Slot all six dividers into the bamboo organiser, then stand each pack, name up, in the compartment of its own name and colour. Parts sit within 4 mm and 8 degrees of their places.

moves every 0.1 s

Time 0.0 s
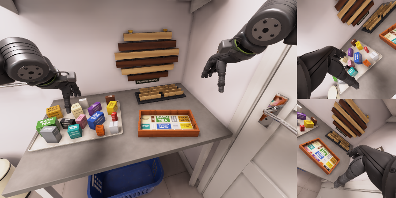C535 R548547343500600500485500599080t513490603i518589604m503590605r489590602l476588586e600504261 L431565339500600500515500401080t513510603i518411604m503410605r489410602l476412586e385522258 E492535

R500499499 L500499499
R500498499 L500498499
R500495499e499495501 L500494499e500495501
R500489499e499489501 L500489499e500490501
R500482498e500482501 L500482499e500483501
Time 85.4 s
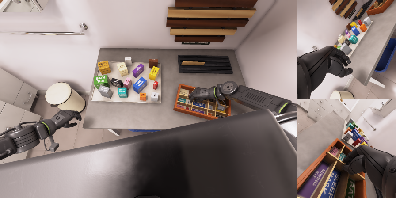C566 R561669323488599502406488531000t512534603i520544606m505545605r492535547l482535543e614582265 L414645286504599509456510411012t513474605i520448605m506449605r491466556l482467550e369554217 E488566

hold
hold
hold
Rt503523489i496486493m499487492r500501500
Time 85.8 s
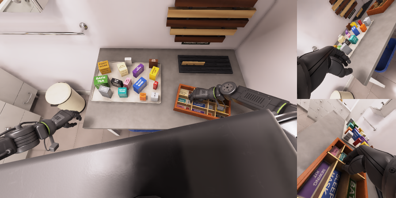C566 R560670323488599502406488531000t512534603i520544606m505545605r492535547l482535543e613583265 L414645286504599509456510411012t513474605i520448605m506449605r491466556l482467550e369554217 E488566

R501499499t501510496i499494497m499494497
R501498499t500500499i499501500m501500500r500499500
R501496499t500500499i497502500m501501500r500499500
R500490499t500499500i499502500m501502500
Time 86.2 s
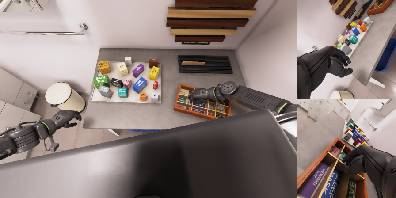C566 R561669323488599502406488531002t512531603i521546606m505546605r492535547l482535543e613583265 L414645286504599509456510411012t513474605i520448605m506449605r491466556l482467550e369554217 E488566

R500484499t500499500i499502500m500502500
R500476502500502500500t500496500i499504500m500505500
R501473508500505500500t501495501i499506500r500500502l500499501
R503478522500512500500t501497501r500499505l500498504
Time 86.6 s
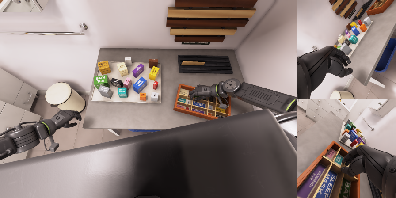C566 R561663323488599502406488533009t512528604i520549605m505550605r492535548l482535543e616578265 L414645286504599509456510411012t513474605i520448605m506449605r491466556l482467550e369554217 E488566

R504486537500520500500l500499503
R507494555500529499500l501499505
R508498568500536499500r500500502
R509499577501541498500l500500503
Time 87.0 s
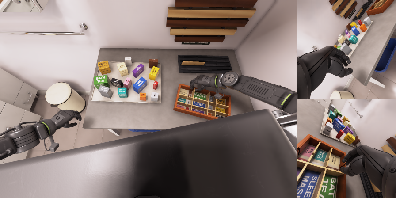C566 R563660341490599504421490561012t513527604i519552606m505552606r492534553l482533549e614578270 L414645286504599509456510411012t513474605i520448605m506449605r491466556l482467550e369554217 E488566

R509498581501543498500r500500502
R509498583501544498500l500500501
R509497584501545499500r500500502
R510498583501545498500i500499500
